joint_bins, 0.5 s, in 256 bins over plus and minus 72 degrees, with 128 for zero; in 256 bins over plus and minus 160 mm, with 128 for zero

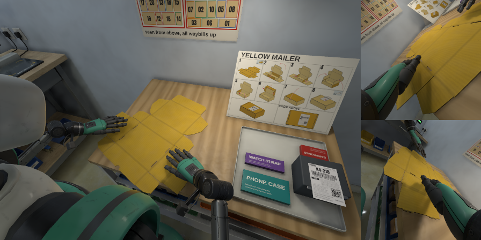R joints -24 33 17 138 73 -66 -45, 338 -194 781, 13 20 -97, 54 81 24, 28, tips 55 104 74, 26 140 101, 5 153 102, -17 145 98, -40 121 88. L joints -14 38 8 135 51 -56 -15, 414 208 782, 20 -13 -97, -80 55 -24, 28, tips 56 -104 74, 26 -140 101, 4 -153 102, -17 -145 97, -40 -122 85. Torso joints 189. Base. Camera 102 -327 1392, 61 30 -73, 35 -93 -9

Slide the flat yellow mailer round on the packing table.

127 126 124 123 126 132 122 72 128 128 128 128 128 128 128 128 128 128 128 128 128 128 128 126 127 125 124 127 134 124 72 128 128 128 128 128 128 128 128 128 128 128 128 128 128 128 128 128 128 128
